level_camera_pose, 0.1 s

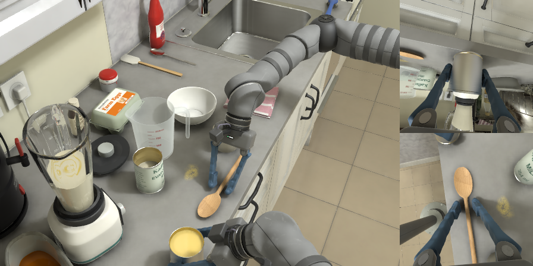R 56 834 714, -21 90 -39, -88 0 47, 30. L -31 813 504, -68 67 29, -39 0 -92, 74. Camera 1763, 0 67 74, 100 0 0
R514709428479590461412500547030 L492703376432567529461500408074

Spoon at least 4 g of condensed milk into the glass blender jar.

R514708429473583451412500548030 L492703376432567529461500408068
